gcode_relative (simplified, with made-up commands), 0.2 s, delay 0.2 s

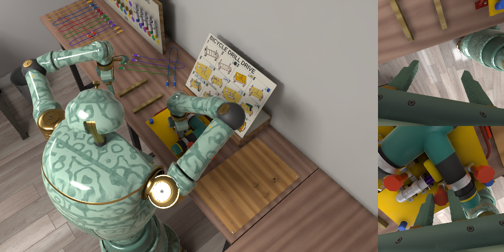R 394 -70 144, 0 0 -100, -64 -77 0, 25. L 407 302 226, 0 -1 -100, -78 -62 0, 81. Base. Camera -256 -516 1349, 48 29 -83, 52 -85 0

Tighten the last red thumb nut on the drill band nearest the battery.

T1 G91 G1 X-0.1 Y-0.2 Z0.0 A-0.3 B0.3 C-0.2 S36.5
